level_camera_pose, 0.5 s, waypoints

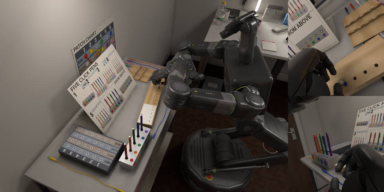R 177 840 788, -15 45 -88, -88 -46 -8, 4, tips 17 33 106, 18 61 108, 6 43 74, -10 40 66, -21 39 60. L 93 855 972, 0 100 0, 97 0 -24, 8, tips 18 -30 107, 18 -63 108, 6 -43 74, -10 -40 66, -21 -39 60. Base. Camera 1695, 0 70 71, 100 0 0
R544710447485545412412454492004t500500500i500500500m500500500r500500500l500500500 L523714493500600500597500476008t500500500i500500500m500500500r500500500l500500500 B500500500

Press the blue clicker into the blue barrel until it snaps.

Rm500501500r500499500 L523714492500600500597500476009r500500499
